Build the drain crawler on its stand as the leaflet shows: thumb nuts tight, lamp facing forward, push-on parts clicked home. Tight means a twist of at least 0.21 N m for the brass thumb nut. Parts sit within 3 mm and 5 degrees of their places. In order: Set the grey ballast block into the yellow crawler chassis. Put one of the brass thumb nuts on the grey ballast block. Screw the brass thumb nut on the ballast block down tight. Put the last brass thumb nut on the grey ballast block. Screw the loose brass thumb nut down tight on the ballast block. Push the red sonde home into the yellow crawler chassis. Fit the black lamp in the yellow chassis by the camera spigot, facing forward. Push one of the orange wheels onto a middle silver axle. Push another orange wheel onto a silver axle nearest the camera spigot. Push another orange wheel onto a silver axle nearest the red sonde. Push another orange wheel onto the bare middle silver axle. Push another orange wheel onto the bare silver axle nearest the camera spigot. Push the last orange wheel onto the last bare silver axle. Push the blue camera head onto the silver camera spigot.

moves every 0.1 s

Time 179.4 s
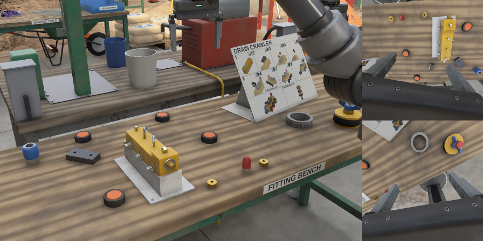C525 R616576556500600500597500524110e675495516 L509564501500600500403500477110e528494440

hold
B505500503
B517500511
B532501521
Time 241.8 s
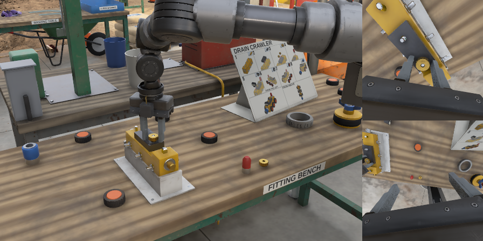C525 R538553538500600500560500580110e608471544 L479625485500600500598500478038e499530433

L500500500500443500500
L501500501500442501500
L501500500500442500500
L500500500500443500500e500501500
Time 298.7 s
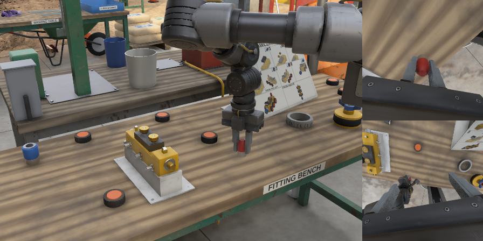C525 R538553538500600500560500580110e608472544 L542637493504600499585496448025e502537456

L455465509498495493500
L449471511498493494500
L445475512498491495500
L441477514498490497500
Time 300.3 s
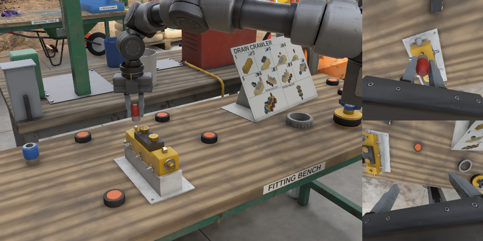C525 R538553538500600500560500580110e608471544 L464619511501600500600499500025e507532470

L500508500
hold
hold
hold
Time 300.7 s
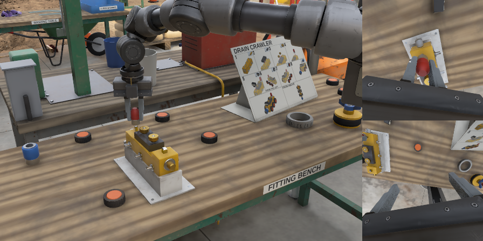C525 R538553538500600500560500580110e608471544 L464621511500600500600500500025e507533470

L501501500
L501502499
L501504499
L500505499
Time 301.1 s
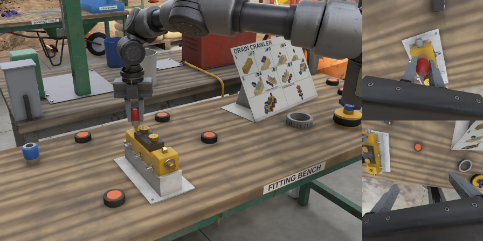C525 R538553538500600500560500580110e608471544 L464622511500600500600500500025e507533470

L500506500
L500506500
L501505500
L501505500
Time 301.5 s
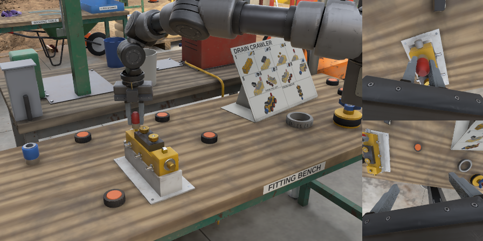C525 R538553538500600500560500580110e608471544 L464624511500600500600500500025e507535470

L500505500e499507501
L500506500e499509501
Re500500500 L500506500e500507500
L501505500
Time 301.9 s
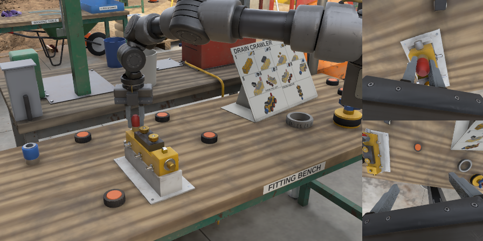C525 R538552538500600500560500580110e608472544 L464627511500600500600500500025e507538471

L501505500
L501507500
L501510500
L500512500
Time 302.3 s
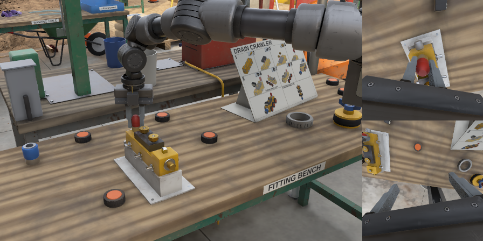C525 R538552538500600500560500580110e608472544 L464627511500600500600500500025e507538471

L501514500500500499500
L501516500
L501518500
L501520500
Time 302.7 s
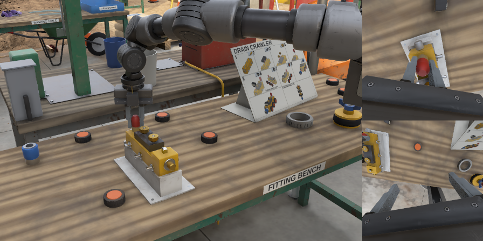C525 R539552538500600500560500580110e608472544 L464627511500600500600500501025e508539472

L498502501
hold
hold
hold
